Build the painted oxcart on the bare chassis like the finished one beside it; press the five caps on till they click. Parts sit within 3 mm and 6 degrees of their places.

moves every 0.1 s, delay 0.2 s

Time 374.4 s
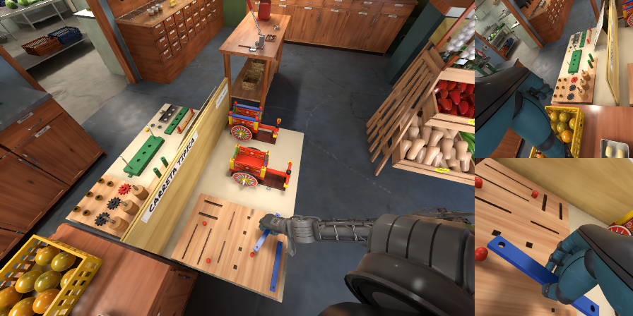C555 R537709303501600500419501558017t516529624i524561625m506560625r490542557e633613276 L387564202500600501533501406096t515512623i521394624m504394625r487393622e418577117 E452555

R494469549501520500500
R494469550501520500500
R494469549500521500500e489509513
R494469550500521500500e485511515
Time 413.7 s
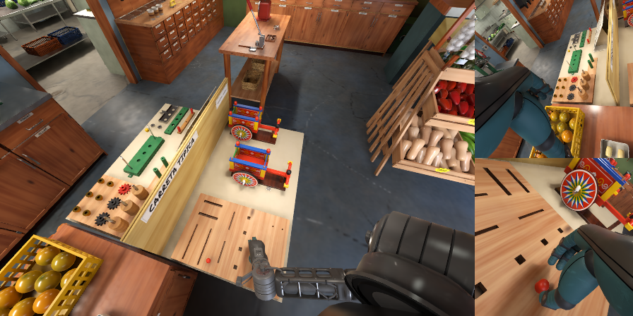C555 R520719278500600501496499600042t515518624i523575625m506575625r490540566e607639249 L387564202500600501533501406096t515512623i521394624m504394625r487393622e418577117 E452555

R501513500t500504500i500495500m500496500
R500511500t500504500i500495500m500496500
R500508500t500504500i500495500m500496500
R500505500t500504500i500495500m500496500
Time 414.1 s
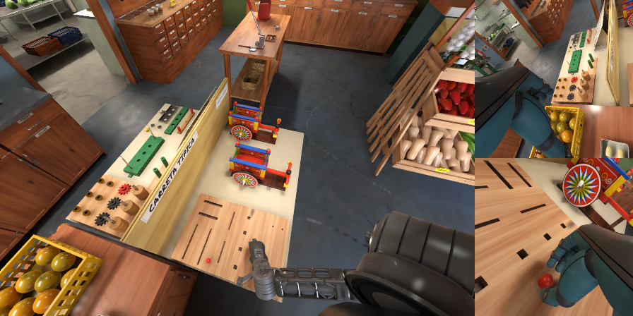C555 R520724277500600500496500600030t515524624i523568625m506570625r490540566e605640249 L387564202500600501533501406096t515512623i521394624m504394625r487393622e418577117 E452555

R500502500500499501500t500504500i500495500m500496500
R500501500t500504500i500495500m500496500
R501501500500500500500t500504500i500495500m500496500
R500500500t500504500i500495500m500496500
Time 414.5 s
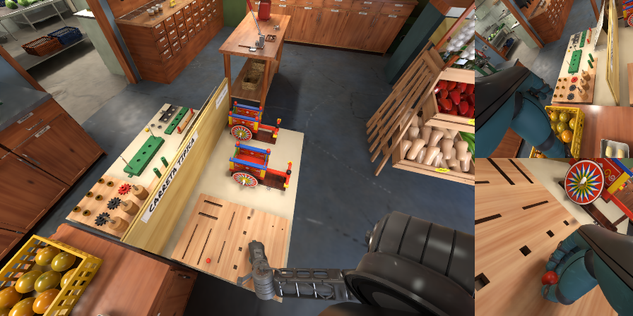C555 R520726277499600500496500600021t515528624i524563625m506566625r490540566e605640249 L387564202500600501533501406096t515512623i521394624m504394625r487393622e418577117 E452555

Rt500505500i500495500m500496500
Rt499500500m500495500
Rt500504499i500498499m500499499
R500498500t501511496i499496498m500497498r500500498
